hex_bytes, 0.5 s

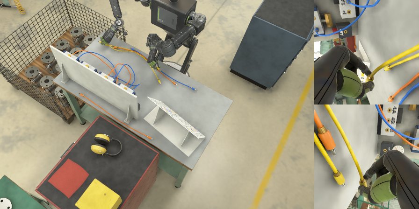R -397 1699 1501, -74 67 11, -15 0 -99, 3, tips 15 34 124, 16 58 126, 7 45 62, -10 43 56, -22 42 50. L 54 1655 1221, 59 64 -49, 68 -6 73, 2, tips 13 -34 124, 17 -58 126, 6 -45 63, -10 -43 56, -22 -42 51. Base. Camera 2550, 3 88 48, 100 -3 0

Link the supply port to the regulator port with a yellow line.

6899A84716C87D95F4FFF7FE7958267F785C82980080080080080080080080080067168877DA4A717BD9FFF7ED8298077F87D480D800800800800800800800800800800800800
